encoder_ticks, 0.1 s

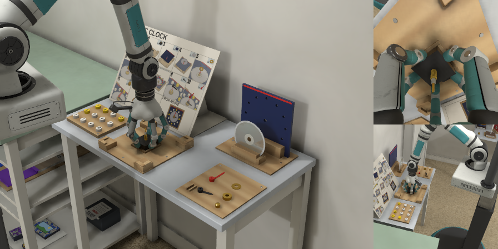R joints -10 52 114 1 15 0, 489 80 27, -1 0 -100, 99 16 -1, 57, tips 0 -38 146, 33 -12 146, 22 28 146, -22 28 146, -34 -13 146. Torso joints 787. Base. Camera -260 -1207 923, 50 71 -49, 81 -58 -1
1930,2637,3345,2061,2217,2048,57,0,-38,146,33,-12,146,22,28,146,-22,28,146,-34,-13,146,787,0,0,2048

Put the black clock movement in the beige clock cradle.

1931,2639,3344,2066,2218,2042,55,0,-40,148,41,-18,148,28,31,149,-29,32,149,-42,-18,149,787,0,0,2048
